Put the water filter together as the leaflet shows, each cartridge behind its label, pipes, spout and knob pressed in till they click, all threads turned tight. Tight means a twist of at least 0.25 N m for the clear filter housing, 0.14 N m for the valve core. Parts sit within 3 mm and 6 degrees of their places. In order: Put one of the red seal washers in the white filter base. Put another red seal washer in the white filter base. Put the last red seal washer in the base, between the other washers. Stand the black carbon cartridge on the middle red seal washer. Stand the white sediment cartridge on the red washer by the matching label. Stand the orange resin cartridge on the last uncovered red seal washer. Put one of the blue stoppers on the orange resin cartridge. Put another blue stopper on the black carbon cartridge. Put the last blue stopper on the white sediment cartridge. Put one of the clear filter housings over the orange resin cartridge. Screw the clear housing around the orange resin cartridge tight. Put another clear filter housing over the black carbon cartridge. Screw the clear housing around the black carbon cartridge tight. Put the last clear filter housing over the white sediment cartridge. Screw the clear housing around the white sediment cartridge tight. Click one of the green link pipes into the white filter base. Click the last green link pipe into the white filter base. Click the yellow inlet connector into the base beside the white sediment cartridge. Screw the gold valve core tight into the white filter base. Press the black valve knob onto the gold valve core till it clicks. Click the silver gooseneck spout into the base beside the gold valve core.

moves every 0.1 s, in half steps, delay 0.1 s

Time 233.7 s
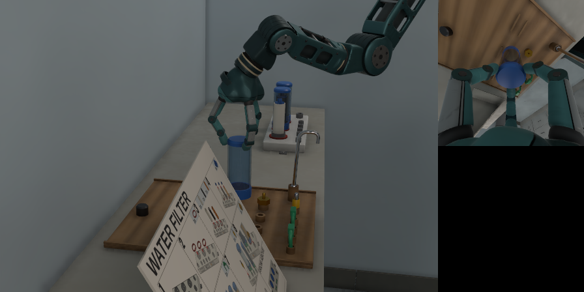C517 R511585549500600499598500482048t500467652i528516651m472516652e584542575

R534468622501524498500
R533468620501524498500
R533468620501524498500
R534468622503524500500
R534466622503524500500
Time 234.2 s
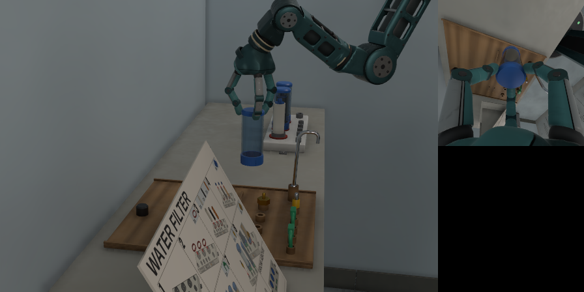C517 R520576581500600499592500461048t500467652i528516651m472516652e592550588

R534468619501524498500
R533468620501526498500
R533466620501526498500
R533466620501524498500
R533466620500524500500
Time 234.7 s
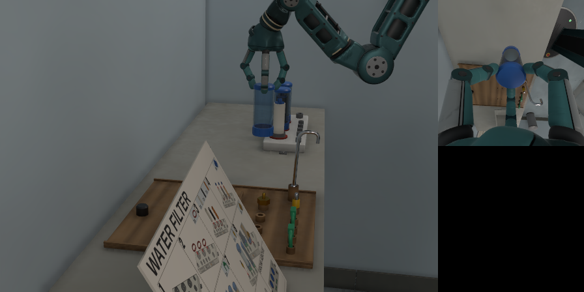C517 R530568613500600499580499441048t500467652i528516651m472516652e595552599

R533464620502524501500
R534464619503524500500
R534466619501524498500
R534470619501524498500
R534472619501524498500
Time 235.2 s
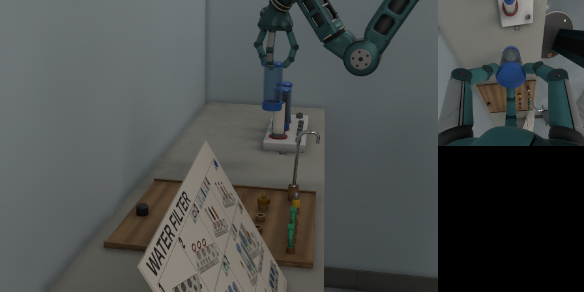C517 R539559645500600499565499424048t500467652i528516651m472516652e592549613

R533478613501522498500i469481483
R531484606503520500500
R525494586502518501500
R518504559500512500500
R510510535501506498500
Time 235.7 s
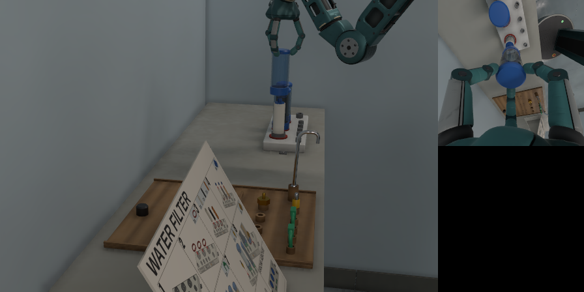C517 R547555672500600499550499413048t500467652i528516651m472516652e591545628

R504510514
R500506500
hold
Ri469481483
R500500500i469481483
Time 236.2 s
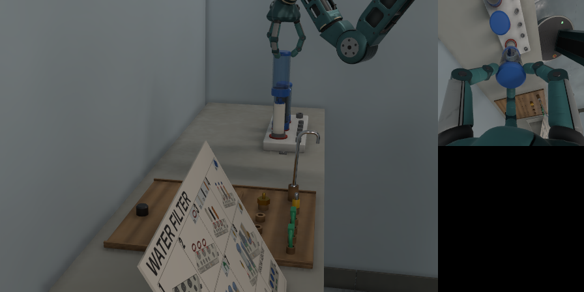C517 R548557675501600500549499413048t500467652i528516651m472516652e592545629

Ri469481483
R500504500502500501500i469481483
R501514498i469481483
R501528498502502501500i469481483
R501546498i469480483
R500562500i469480483
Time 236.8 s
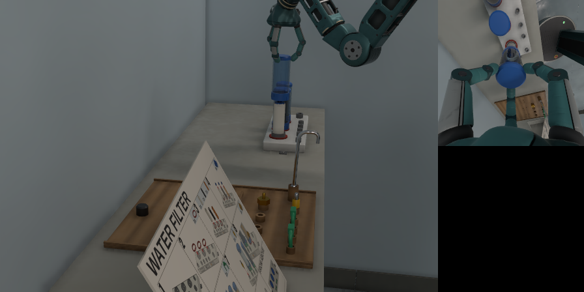C517 R548561675500600501548501412048t500467652i528516651m472516652e594546628

R500572500i469480483
R500574500i469480483
R500570500i469480483
R500558500i469480483
R500542500i469480483
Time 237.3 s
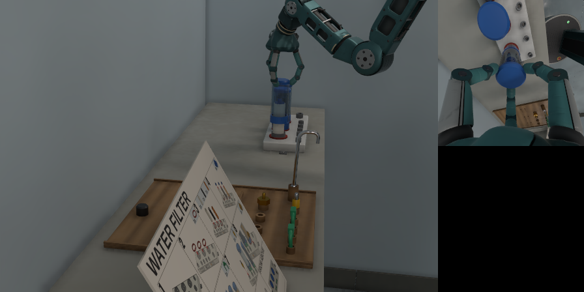C517 R548580675500600500548500412048t500467652i528516651m472516652e601551622

R500528500i469480483
R500514500i470480483
R501506498i470480483
Ri470480483
Ri470480483
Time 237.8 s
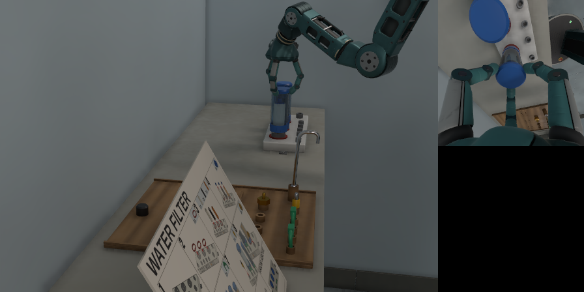C517 R548585675500600501548501412048t500467652i528516651m472516652e603552620

Rt500526489i470480483
Ri470480483
R500502500i470480483
R500506500i470480483
R501510498i470480483
R501510498i470480483
R500508500i470480483
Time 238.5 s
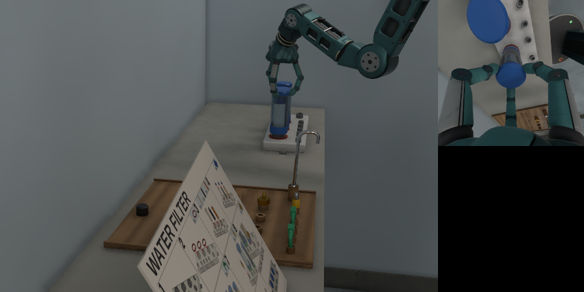C517 R548587675500600501548501412048t500467652i528516651m472516652e604553619

Ri470480483
R500502500500506500500i470480483
R499504502500520500500i470480483
R500504500500540500500i470480483
R500504500500560500500i470480483
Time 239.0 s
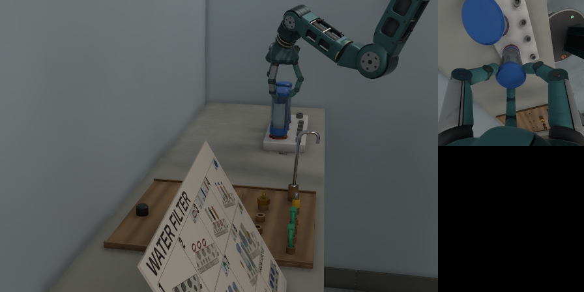C517 R548587675500600501539501408048t500467651i528516651m472516651e603552619

R499504502498574499500i470480484
R500504500498582499500i470480484
R500504500500586500500i470480483
R500504500500586500500i470480484
R502504501501578498500i470480484
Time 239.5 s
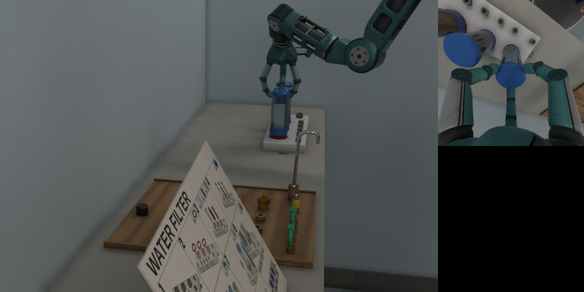C517 R548588675500600501470501405048t500467651i528516651m472516652e596549621

R502504501500564497500i470480484
R502502501498548499500i470480484m531482484
R502502501500528500500i470480484
R502504501500512500500i470480484
Ri470480484
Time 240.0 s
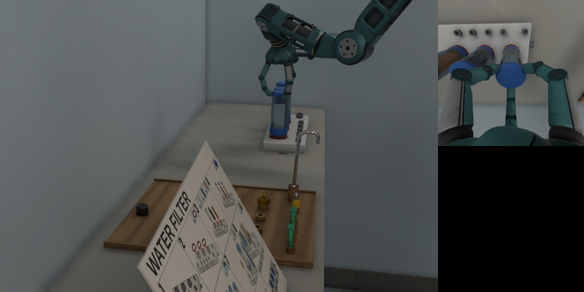C517 R548588675501600501433501426048t500467651i528516651m472516652e589545625

Ri470480484
Ri470480484
Ri470480484
R502502501500504500500t500514496i484489494m516490494
R502500501499510502500t500499500i499500500m501500500
R502500501497498500500i501500500m499500500
R502500501498472499500t500499500i501501500m499500500
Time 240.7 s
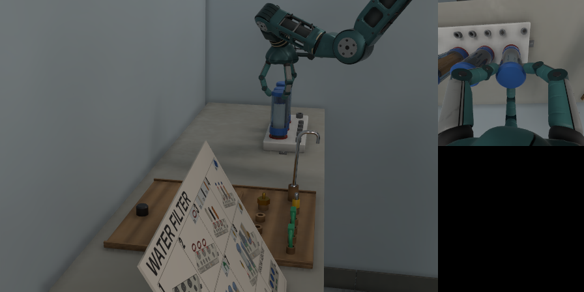C517 R548587675500600501430501429050t500466652i529517652m471516652e589544626

R501500498500444500500t500499500i501501500m499501500
R501500498499420502500t500498500
R501500498500408500500
R500500500502406501500
R500500500502406501500t500501500
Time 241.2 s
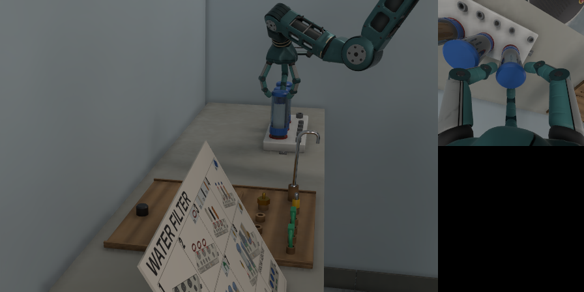C517 R548588675501600499477500403055t500463652i531518652m469518652e595549622

R502500501500404500500t500501500m499500500
R502500501500422500500t500504500i497498500m502499500
R502500501502456501500t500501500i498499500m503498500
R500500500500494500500t500505499i493496498m508495498
R500500500500528500500t500508498i488493496m513492496
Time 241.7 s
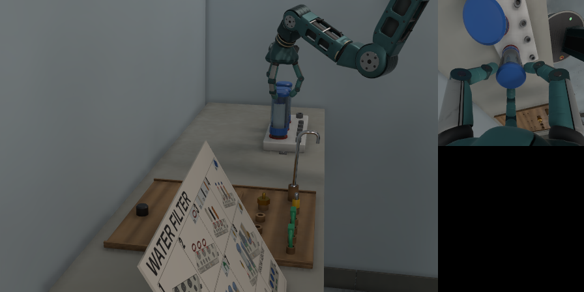C517 R548587675500600500546500411053t500465652i530517652m469518652e604552619

R500500500500556500500t500510497i487493496m514492495
R500500500500580500500
R500500500500592500500
R500500500500596500500
R500500500500596500500
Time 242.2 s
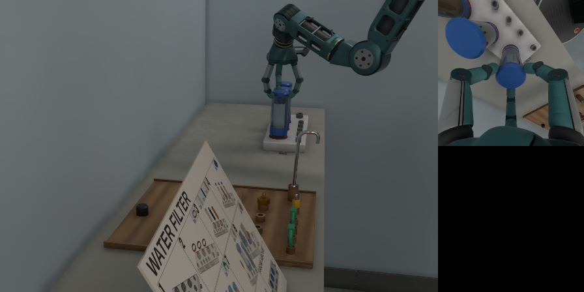C517 R548588675500600500494500400050t500466652i529517652m471517652e598550621

R500500500500596500500
R500500500500578500500t500504499i494496498m507496498
R500498500500544500500t500499500i499500500m501500500
R500498500500506500500i501500500m499500500
R500500500500472500500t500499500i501501500m499501500
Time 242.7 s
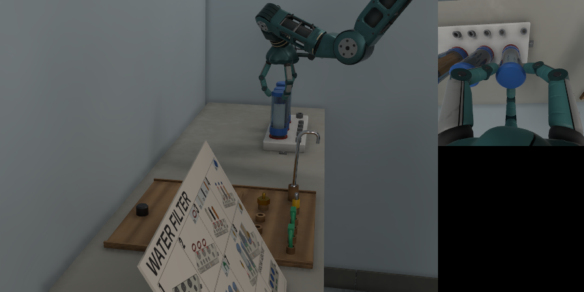C517 R548588675500600500430500429052t500465652i529517652m471517652e589544626

R500500500500444500500t500498500i502501500m498501500
R500500500498420499500
R500500500500408500500
R502500501502404501500m499501500
R503500500500404500500i501501500
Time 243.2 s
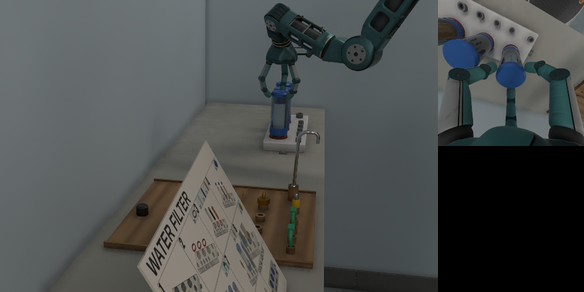C517 R548588675500600499476500403057t500463652i532518652m468518653e595549622

R502500501500406500500t500499500
R500500500502424501500t500504501i496498501m504498500
R500500500502454501500
R500500500500492500500t500504500
R500502500500528500500i496498499m504498499
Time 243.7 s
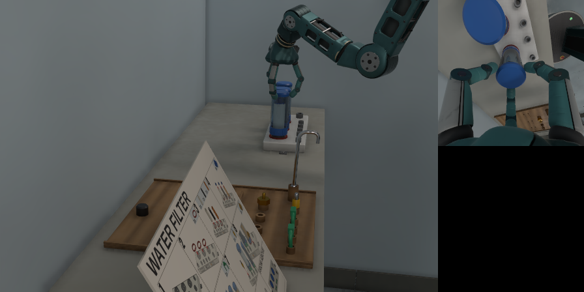C517 R548588675500600500547500411053t500465653i530518653m470518653e604552619

R500502500500558500500t500506497i491495496m510494496
R500502500500580500500t500510497i487492495m514492495
R500500500500592500500t500510497i487493495
R500500500500596500500t500510497
R500500500500596500500
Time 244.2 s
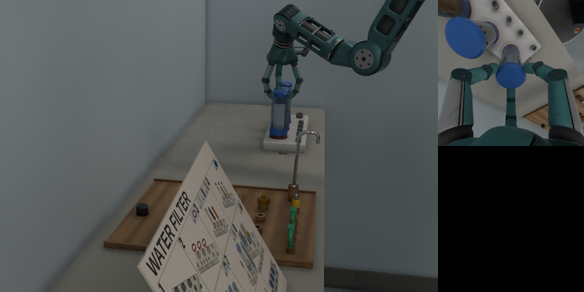C517 R548588675500600500494500400050t500466652i529517652m471517652e598550620

R500498500500596500500
R500498500500576500500t500505499i494496498m507496498
R500498500500544500500t500499500i499500500m501500500
R500498500498508499500i501500500m499500500
R500498500498472499500t500498500i501501500m499501500
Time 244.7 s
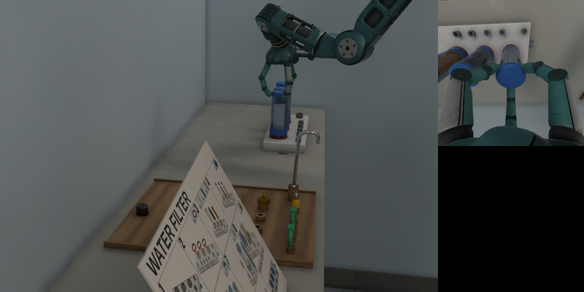C517 R548588675500600500430500429052t500465652i530517652m471517652e589544626

R500500500500442500500t500498500i502501500m498501500
R500500500500420500500t500498500
R500500500500408500500t500499500
R502500501499406502500i501501500m499501500
R503500500500406503500
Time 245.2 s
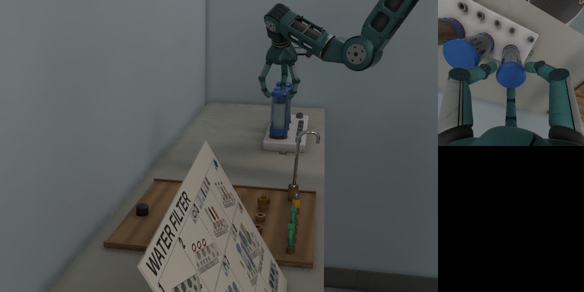C517 R548588675501600500477500403057t500463652i532518653m468518652e595549622

R502500501502404501500t500499500
R500500500502422501500t500504500i496498500m504498500
R500500500500456500500
R502502501500494500500t500504500
R500502500500528500500i496497499m504498499
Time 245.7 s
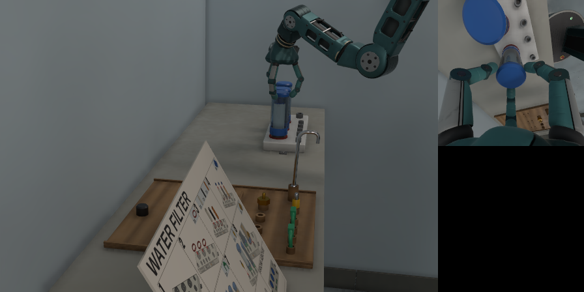C517 R548588675500600500546500411053t500465652i531518653m470517653e604552619

R500502500500556500500t500506498i490494497m510494497
R500502500500580500500t500510497i486492495m514492495
R500500500500592500500
R500500500500596500500
R500500500498596499500
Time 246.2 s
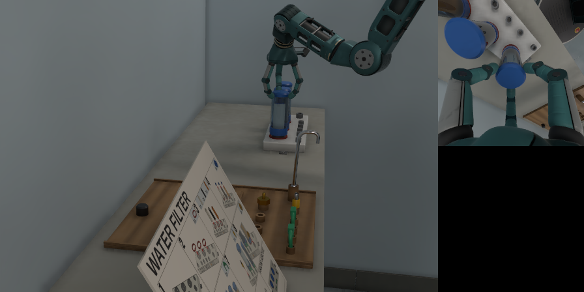C517 R548588675500600500494500400050t500466652i529517652m471517652e598550620

R500500500498596499500
R500498500501576498500t500505499i494496498m507496498
R500498500501544498500t500499500i499500500m501500500
R500500500500506500500i501500500m499500500
R502500501500472500500t500498500i501501500m499501500
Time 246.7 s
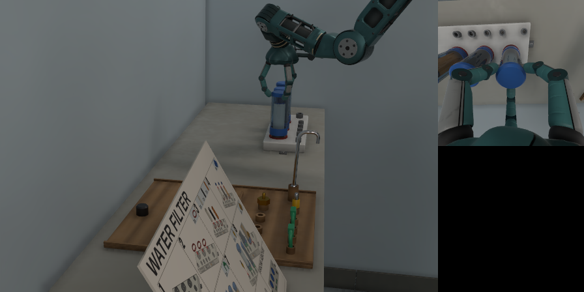C517 R548588675500600500430501429052t500466652i530517652m471517652e589544626

R500500500500444500500t500498500i501501500m498501500
R500500500499420502500i501501500m498501500
R500500500500408500500
R501500498500406500500t500499500i502501500m499501500
R501500498500404500500
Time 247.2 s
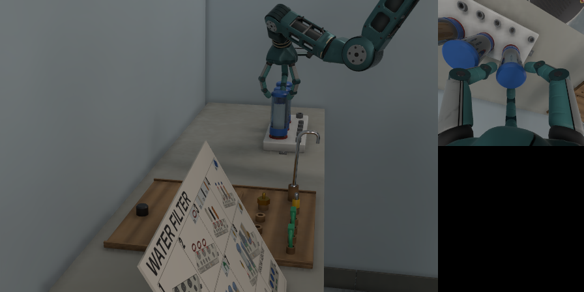C517 R548588675500600500477500403057t500463652i532518653m468518653e596549622

R502500501500404500500
R500498503502424501500t500505500i496498500m504498500
R502500501502456501500
R500502500500492500500t500501500i498499500m502499500
R500502500500528500500t500503499i494497498m506497498
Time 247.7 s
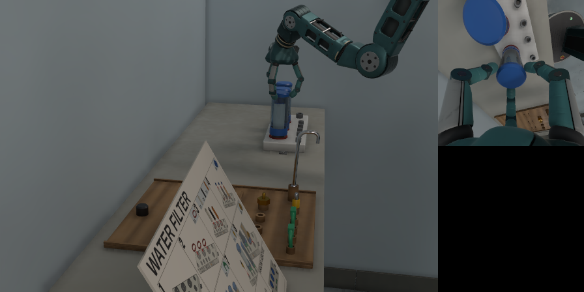C517 R548588675500600500546500411053t500466652i531518653m469518653e604552619

R501502498500558500500t500507497i489494496m511493496
R500500500500580500500t500510497i486492495m514492495
R500500500500592500500t500510497
R500500500500596500500
R500498500500596500500i488493496
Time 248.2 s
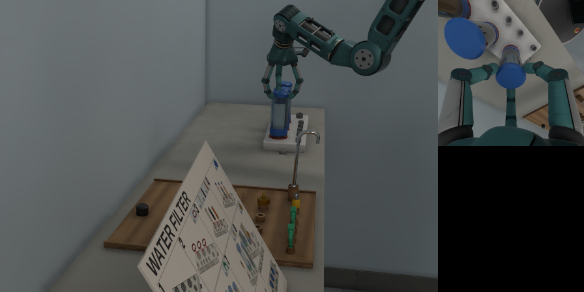C517 R548588675500600500494500400050t500466652i529517652m471517652e598550620

R500498500500594500500
R500498500500574500500
R500498500500536500500
R500498500500510500500
hold
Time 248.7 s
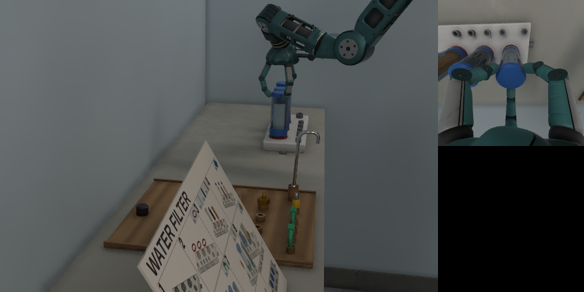C517 R548588675500600500432500427050t500467652i529517652m471517652e589545625

hold
R500498500500504500500t500505499i494496498m507496498
R500498500500506500500t500501500i499500500m500500501
R500498500500486500500t500499500i501500500m499500500
R500498500500458500500t500498500i501501500m499501500
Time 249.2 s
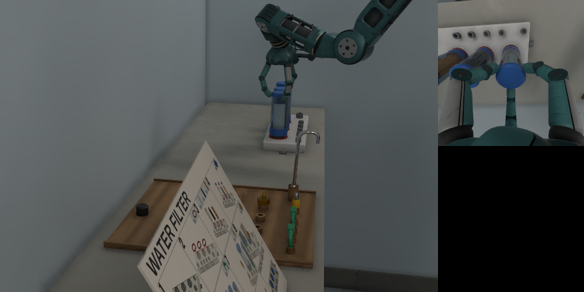C517 R548588675500600500430500429052t500466652i530517652m470517652e589544626

R500500500500430500500t500498500i501501500m498501500
R500500500500414500500m499501500
R501500498500406500500
R501500498500404500500
R502502501500406500500i501501500
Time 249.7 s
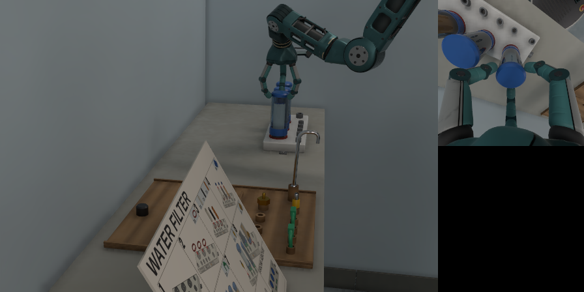C517 R548588675500600500485500401056t500464652i531518652m468518653e597549621

R502500501500412500500t500502500i498499500m503499500
R502500501500438500500t500501500
R500500500502472501500t500505499i493496498m507496498
R500502500500512500500t500500501i499500500m501500500
R500502500500542500500t500503499i495497498m506497498
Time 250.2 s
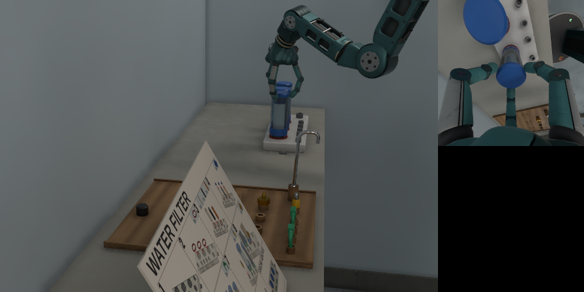C517 R548588675500600500547500412053t500465652i530517652m470517652e604552619

R500502500500570500500t500508498i490494497m511494497
R500502500500588500500t500511497i486492496m515492495
R500500500500594500500
R500500500500596500500
R500500500500596500500
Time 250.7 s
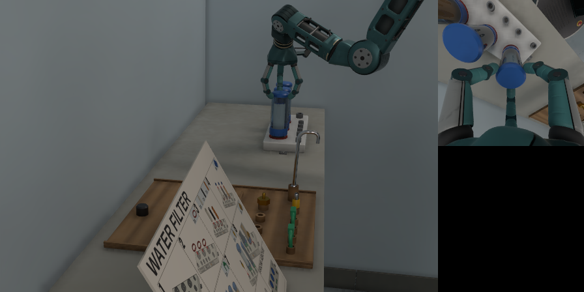C517 R548588675500600500485500401050t500467652i529517652m471517652e597550621

R500500500500590500500t500507498i490494497m510494497
R500500500500562500500t500502499i497498499m504498499
R500500500498526499500t500499500i501500500m499500500
R500500500498488499500t500499500m499501500
R500500500500458500500t500498500i501501500m499501500
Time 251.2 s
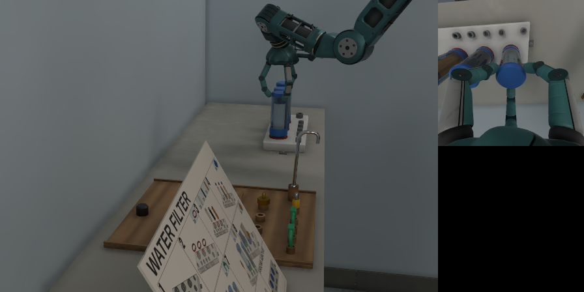C517 R548588675500600500429500429052t500465652i530517652m470517652e589544626

R500500500500430500500t500498500i502501500m498501500
R500500500500412500500t500498500
R501500498502406501500
R501500498502406501500t500499500
R502500501500404500500m499501500
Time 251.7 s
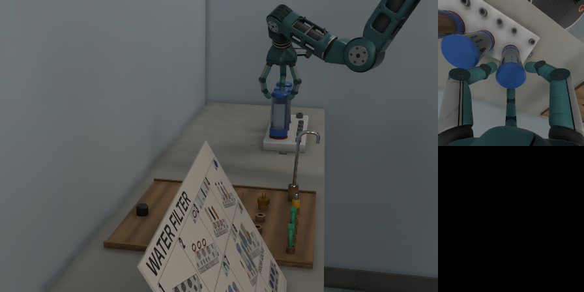C517 R548588675500600500485500401058t500463652i532519652m468519652e597550621

R502500501500410500500t500502500i498499500m502499500
R502500501502438501500t500504500i496498500m504498500
R500500500502474501500t500504500
R500500500500512500500i497498499m503498499
R500500500498542499500t500505498i492496497m508495497
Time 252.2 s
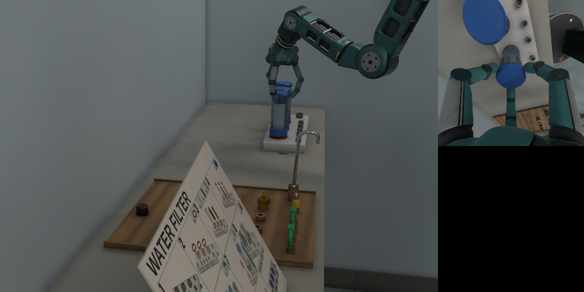C517 R548588675500600501547500411053t500465652i530517652m469518653e604553619

R500502500498570499500t500510497i487493495m513492495
R500500500500588500500i487493496m514492495
R500500500500594500500
R500500500500594500500
R500500500500596500500
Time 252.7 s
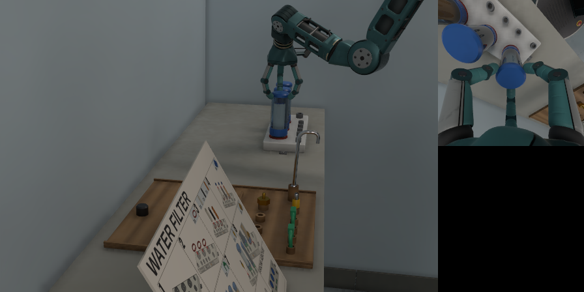C517 R548588675500600500485500401050t500467652i529517652m471517652e597550621

R500498500500590500500t500507498i491495497m510494497
R500498500501562498500t500502499i497498499m503498499
Rt500499500i501500500m499500500
R500498500500488500500t500499500
R500498500499458502500t500498500i501501500m499501500
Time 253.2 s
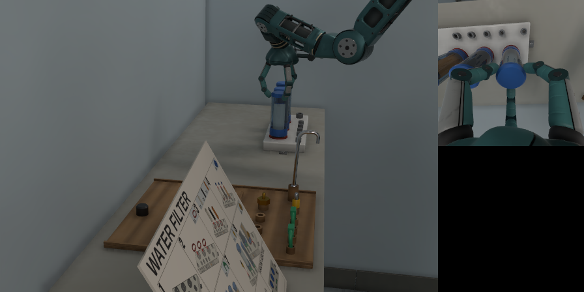C517 R548588675501600500430501429052t500466652i530517652m470517652e589544626

R500500500499432502500t500498500i501501500m499501500
R500500500500412500500
R500500500500404500500
R500500500500404500500i501501500
R503502500502406501500t500499500m499501500
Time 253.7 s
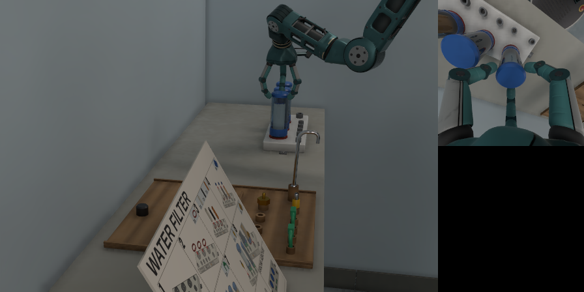C517 R548588675500600499486499401056t500463652i531518652m468518652e597549621

R503500500502412501500t500501500i498499500m502499500
R502500501500438500500t500504500i497498500m503498500
R500500500500472500500
R500502500500512500500t500499500i499500500m501499500
R500502500500544500500t500503499i494497498m506496498
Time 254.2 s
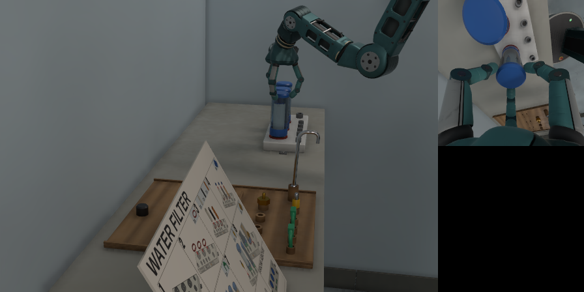C517 R548588675500600500547500412053t500465652i530517652m469518652e604552619

R500502500500570500500t500507498i489494497m512493497
R500500500500586500500t500510497i487492495m514492495
R500500500500594500500i488493496
R500500500500596500500
R500498500501596498500
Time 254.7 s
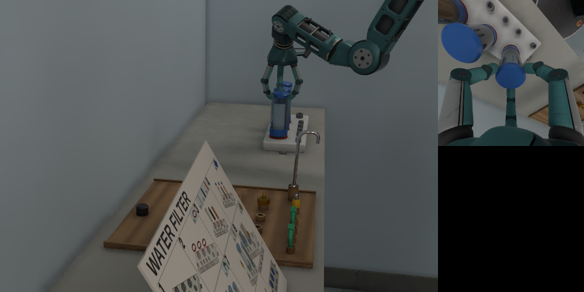C517 R548589675500600500485500401050t500466651i529517652m471517652e597550621

R500498500501590498500t500506498i491495497m509495497
R499498502500562500500t500502499i497498499m503498499
R502498501500526500500t500499500i501500500m499500500
R502498501500488500500t500499500m499501500
R500498500500458500500t500498500i501501500m499501500
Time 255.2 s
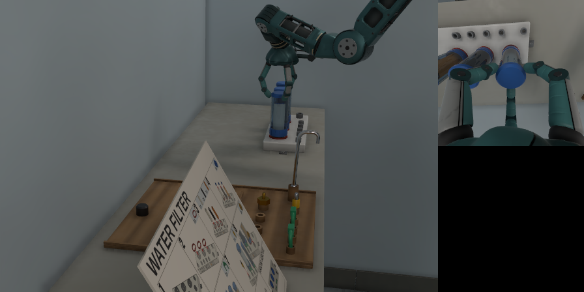C517 R548589675500600500430500429053t500465651i530517652m470517652e589544626

R500500500498430499500
R500500500500412500500
R500500500500406500500t500501500
R501500498500406500500t500501500
R501500498500404500500t500500501i501500500m499501500
